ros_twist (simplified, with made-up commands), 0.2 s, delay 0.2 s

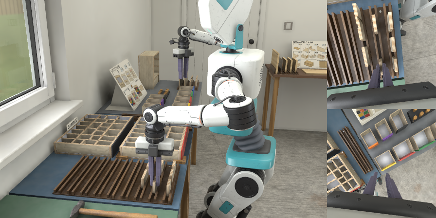R 400 -379 239, 0 0 -100, -45 -89 0, 30. L 238 475 42, 0 0 -100, -98 -20 0, 9. Base. Camera -151 1438 666, 33 -89 -32, -94 -35 0

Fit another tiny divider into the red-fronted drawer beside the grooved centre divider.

right_twist: {linear: {x: 0.000, y: 0.000, z: 0.000}, angular: {x: 0.00, y: 0.00, z: 0.00}}
right_gripper: {position: 0.030}
left_twist: {linear: {x: 0.046, y: -0.101, z: 0.114}, angular: {x: 0.02, y: 0.01, z: 0.38}}
left_gripper: {position: 0.000}
cmd_vel: {linear: {x: 0.000, y: 0.000}, angular: {z: 0.00}}
